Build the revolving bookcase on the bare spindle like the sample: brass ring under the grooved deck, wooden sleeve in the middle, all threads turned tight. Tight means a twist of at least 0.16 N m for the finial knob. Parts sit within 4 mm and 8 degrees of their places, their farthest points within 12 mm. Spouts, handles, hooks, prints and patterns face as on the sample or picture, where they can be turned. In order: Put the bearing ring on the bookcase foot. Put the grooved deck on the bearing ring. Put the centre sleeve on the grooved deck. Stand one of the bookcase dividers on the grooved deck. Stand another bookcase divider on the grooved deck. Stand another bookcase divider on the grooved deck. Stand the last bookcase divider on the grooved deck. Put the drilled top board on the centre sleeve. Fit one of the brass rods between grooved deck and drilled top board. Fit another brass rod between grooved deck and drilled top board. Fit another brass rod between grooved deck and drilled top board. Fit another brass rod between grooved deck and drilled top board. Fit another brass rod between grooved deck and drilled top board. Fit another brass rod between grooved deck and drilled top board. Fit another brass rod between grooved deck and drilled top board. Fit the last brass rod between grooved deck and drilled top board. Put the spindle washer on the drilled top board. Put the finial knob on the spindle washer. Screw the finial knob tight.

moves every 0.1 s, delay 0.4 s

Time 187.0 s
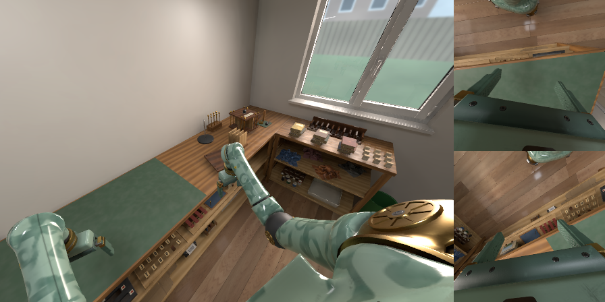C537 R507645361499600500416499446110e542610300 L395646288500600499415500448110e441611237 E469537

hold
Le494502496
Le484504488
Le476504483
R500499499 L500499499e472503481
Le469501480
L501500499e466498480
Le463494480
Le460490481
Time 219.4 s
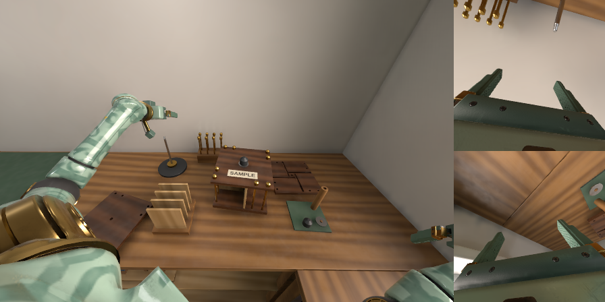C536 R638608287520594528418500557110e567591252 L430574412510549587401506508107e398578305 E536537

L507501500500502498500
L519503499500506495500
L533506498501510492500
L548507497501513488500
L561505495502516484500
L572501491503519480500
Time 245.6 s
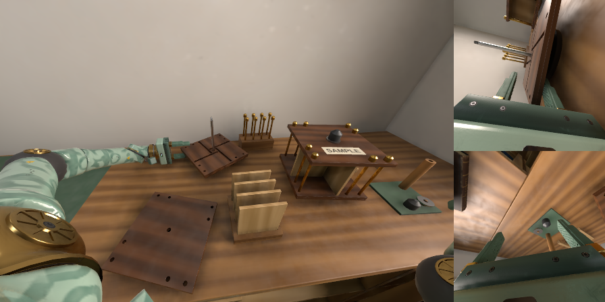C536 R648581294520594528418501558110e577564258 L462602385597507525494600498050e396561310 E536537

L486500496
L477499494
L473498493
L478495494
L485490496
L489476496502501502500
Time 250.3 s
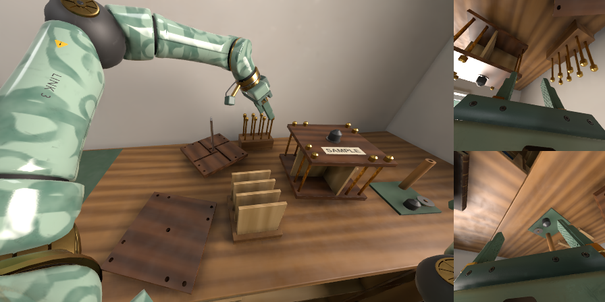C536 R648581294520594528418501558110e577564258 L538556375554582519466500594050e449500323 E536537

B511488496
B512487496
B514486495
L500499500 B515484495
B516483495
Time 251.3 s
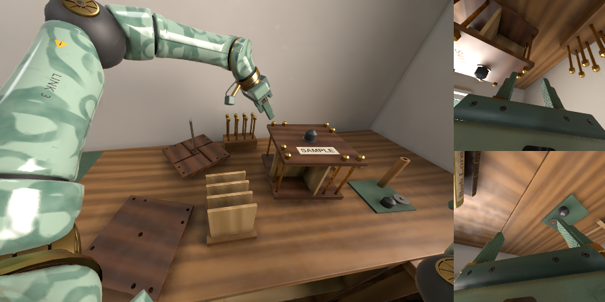C536 R648581294520594528418501558110e577564258 L538556375554582519466500594050e449500323 E536537

B519480494
B519480494
B519480493
B519480493
B519481494
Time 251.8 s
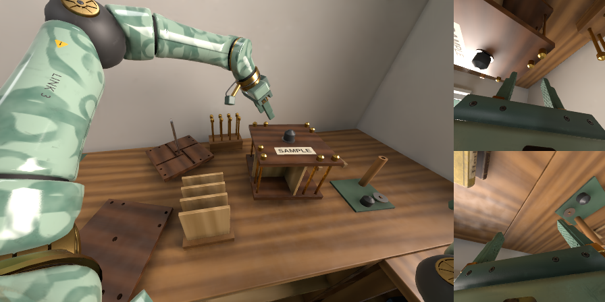C536 R648581294520594528418501558110e577564258 L538556375554582519466500594050e449500323 E536537

B518482494
B517482494
B517482495
B516483495
B515485495
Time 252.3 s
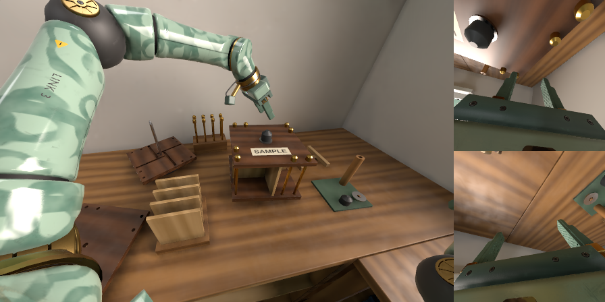C536 R648581294520594528418501558110e578564258 L538556375554582519466500594050e451500323 E536537

B514486495
B513487496
B511488496
B510489497
B509491497
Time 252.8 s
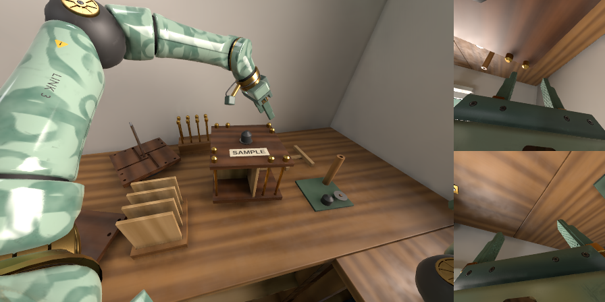C536 R648581294520594528418500558110e577564258 L538556375554582519466500594050e449500323 E536537

B507493498
B505495498
B504496499
hold
B501499500
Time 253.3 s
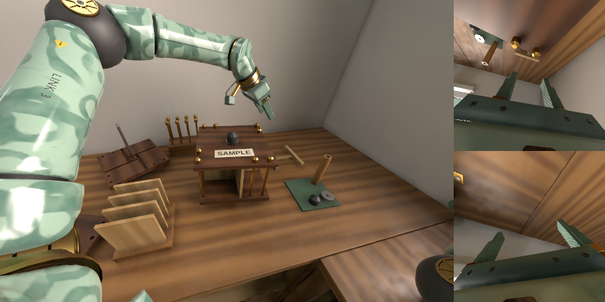C536 R648581294520594528418500558110e577564258 L538556375554582519466500594050e449500323 E536537

hold
hold
hold
L500494499
L499487498
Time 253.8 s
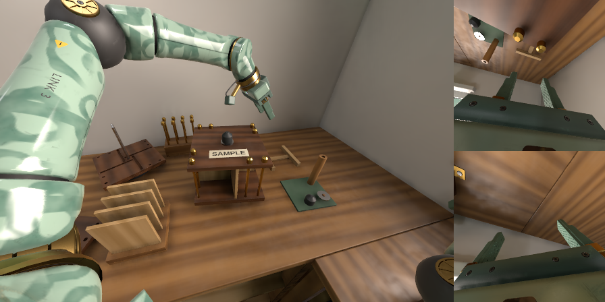C536 R648581294520594528418501558110e577564258 L538556375554582519466500594050e449500323 E536537

L497477494e492498498
L494473489e488496497
L486478477e478489491
L480486463e468485485
L475494455
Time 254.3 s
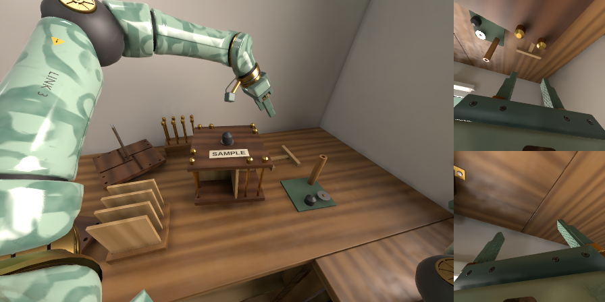C536 R648581294520594528418501558110e577564258 L538553374554582519466500594050e449499322 E536537

L474500454
L475502454
L476503456
L480502462e480484474
L483502471e489479471
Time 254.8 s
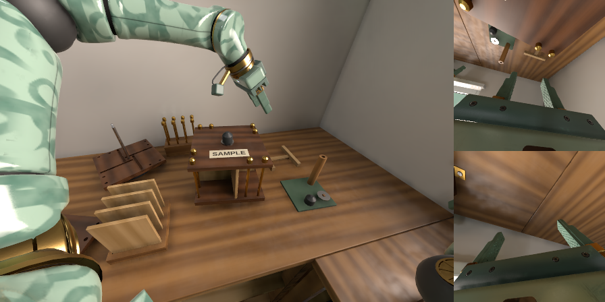C536 R648581294520594528418500558110e577564258 L529545359554582520465500594050e436494317 E536537

L489501480e495484477
L493501488e497492487
L496501495
hold
hold
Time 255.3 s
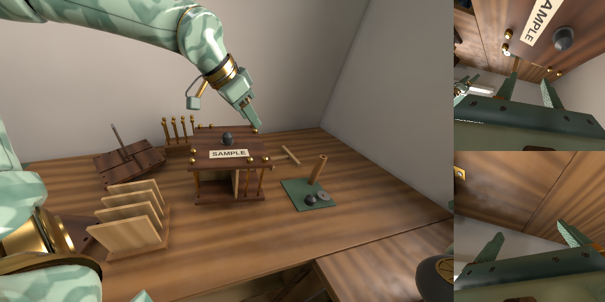C536 R648581294520594528418500558110e577564258 L519546341554582520466500594050e423487304 E536537

L500500499500500500488
hold
hold
hold
hold
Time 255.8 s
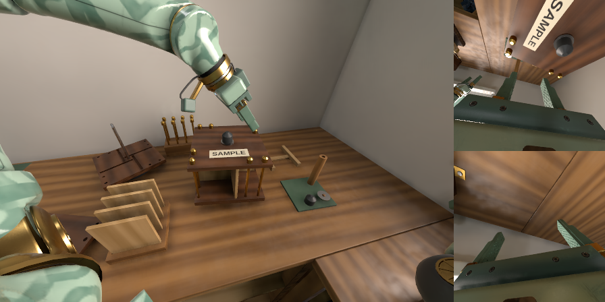C536 R648581294520594528418501558110e577564258 L517546337554582519466500594050e422485300 E536537

hold
L499499500
L497496502500499499500
L493493505500498498500
L488488508501497497500
L483484511502496496500
L478481514502495495500
L474479516501494493500
L470477516501493492500
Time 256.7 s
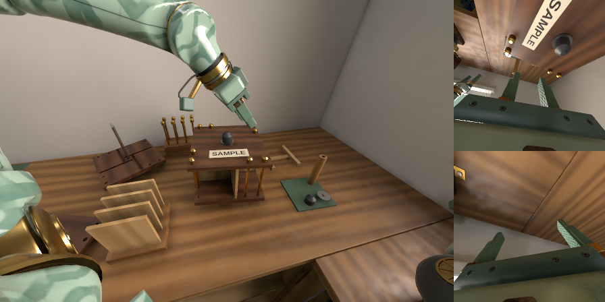C536 R648581294520594528418501558110e577564258 L516545338555581520465501594038e420485300 E536537

L468477516501494490500
L466478514501494489500e465528493
L466481513500495488500e465533494
L468483511499496488500e468537496
L472487509499498487500e473542500
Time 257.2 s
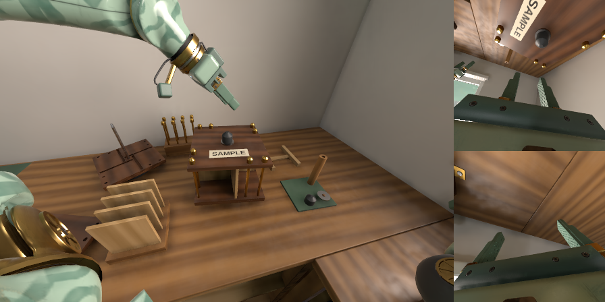C536 R648581294520594528418501558110e577564258 L504535346561574527456503590038e407491295 E536537

L477491506498500487500e477546504
L485496504497502487500e484548510
L494500502496505488500e492548516
L505505500496507489500e500549522
L516510498495510491500e509546528
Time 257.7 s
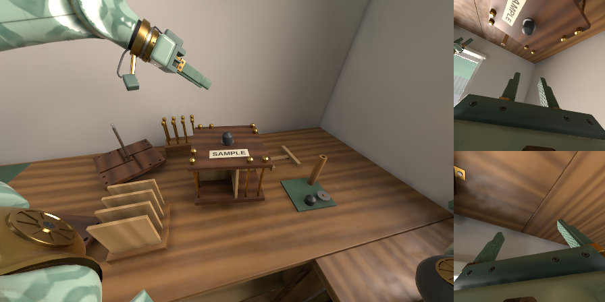C536 R648581294520594528418501557110e577564258 L489526352572561532451512586038e390509293 E536537

L529514494495512493500
L541517490495515496500e529537539
L552518485497517499500e538528541
L561515478499519502500e546515541
L564514472502519505500e551505538
